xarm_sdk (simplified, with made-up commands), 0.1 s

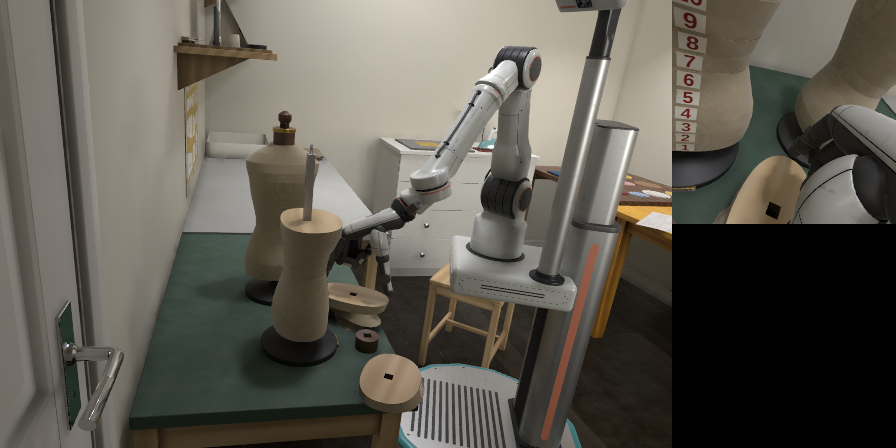R 421 380 101, 4 21 -98, 99 -13 1, 100, tips 22 -16 175, 22 149 176, 9 63 109, -15 57 100, -31 56 88. Base. Camera 280 1464 608, 17 -93 -32, -97 -21 8
arm.set_servo_cartesian([421.1, 380.4, 101.3, 179.4, -12.2, 82.8])
arm.set_gripper_position(626)
arm.move_thumb(21.9, -15.8, 175.2)
arm.move_index(21.7, 148.7, 176.0)
arm.move_middle(8.7, 62.9, 108.9)
arm.move_ring(-14.7, 57.2, 100.1)
arm.move_little(-31.2, 55.5, 88.1)
base.move(0.0, 0.0, 0.0)

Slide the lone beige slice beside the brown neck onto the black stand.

arm.set_servo_cartesian([421.2, 380.3, 101.0, 179.4, -12.1, 82.9])
arm.set_gripper_position(616)
arm.move_thumb(21.6, -14.1, 175.8)
arm.move_index(21.6, 147.1, 176.6)
arm.move_middle(8.7, 62.1, 105.9)
arm.move_ring(-14.1, 57.2, 97.2)
arm.move_little(-30.1, 55.3, 85.1)
base.move(0.0, -0.1, 0.0)
